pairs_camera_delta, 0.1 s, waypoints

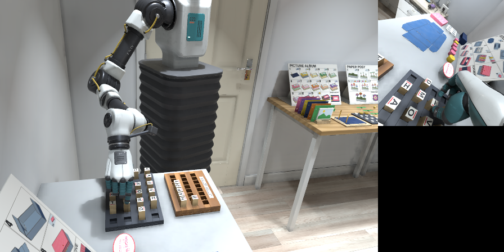R -183 205 792, -7 93 37, 26 38 -89, 11, tips 15 29 125, 15 65 126, 6 43 74, -10 40 66, -21 39 60. Base. Camera 578, 7 -91 -41

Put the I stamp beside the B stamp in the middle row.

position x=-2 y=+15 z=+9 rotation rx=+0.0 ry=-0.3 rz=-0.2 grip=+1 thumb thumb_x=-1 thumb_y=-1 thumb_z=+0 index index_x=+0 index_y=+0 index_z=+0 middle middle_x=+0 middle_y=+0 middle_z=-1 ring ring_x=+0 ring_y=+0 ring_z=+0 little little_x=+0 little_y=+1 little_z=-1 | base forward=+0 left=+0 turn_left=+0.0
